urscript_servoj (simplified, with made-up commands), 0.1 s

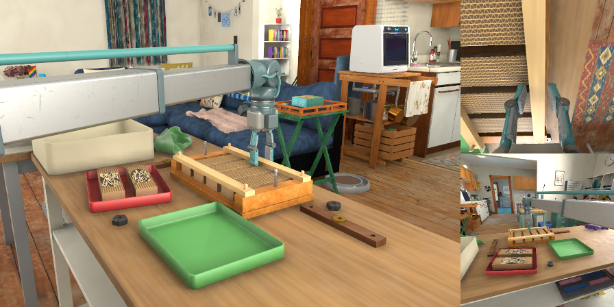R joints -19 91 268 268 0 -91 -71, 988 330 868, 0 0 -100, 100 1 0, 38. Torso joints 591. Camera 332 -503 1179, 53 80 -27, 83 -55 0
servoj([-0.3388, 1.5862, 0.268, 0.268, -0.0020, -1.5888, -1.2377])
rq_move(153)
set_torso([0.591])

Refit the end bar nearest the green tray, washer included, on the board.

servoj([-0.3388, 1.5954, 0.268, 0.268, -0.0019, -1.5977, -1.2377])
